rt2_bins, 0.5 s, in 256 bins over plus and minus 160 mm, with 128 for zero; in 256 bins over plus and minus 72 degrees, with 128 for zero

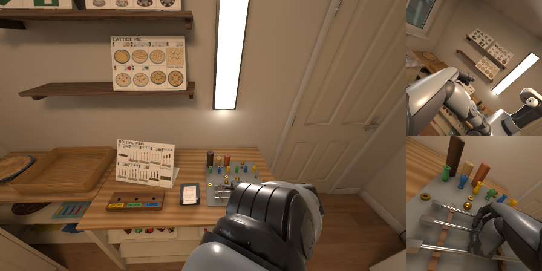R 199 -682 23, 14 4 -99, 20 -98 -1, 4, tips 18 32 107, 25 61 109, 6 44 75, -13 40 67. L 169 295 833, -27 -93 -24, -96 28 -1, 96, tips 17 13 122, 29 -106 123, 6 -107 125, -18 -107 121. Base. Head -62 34. Camera 91 -77 863, 39 -73 -56, -88 -47 0

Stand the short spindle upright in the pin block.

0 128 128 128 128 128 128 255 128 131 128 128 126 129 128 128 128 128 128 128 128 128 128 128 128 128 0 128 128 128 128 128 128 128 128 128 128 128 128 128 128 128 128 128
